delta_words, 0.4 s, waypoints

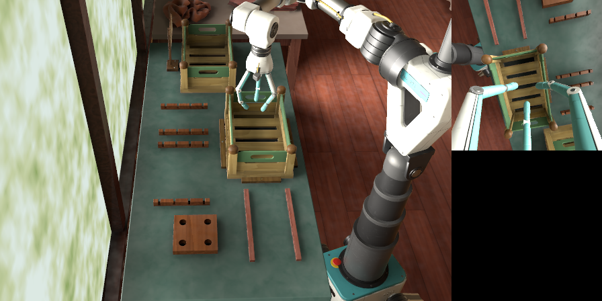R 123 1091 1311, -2 100 -1, -78 -1 63, 46, tips 0 -29 199, 25 15 199, -26 15 199. Base. Camera 1328, 2 71 71, 100 -2 0

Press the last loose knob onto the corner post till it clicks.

R right 13 down 9 away 19 ccw 6 tipright 1t500500500i500500500m499500500 B500500500
